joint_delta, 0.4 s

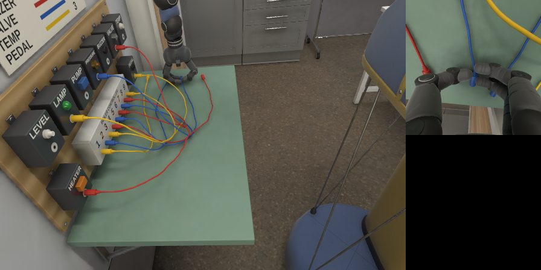R joints 97 55 -123 98 -66 -5 126, 729 -485 807, 2 -10 -99, 99 11 1, 3, tips 0 -13 158, 15 11 158, -15 15 160. Torso joints 734. Base. Camera 534 523 1410, 10 -73 -67, -99 -4 -9

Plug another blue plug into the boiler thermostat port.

R513506508508482506502497t500504498i500499500m500494498 B500500500
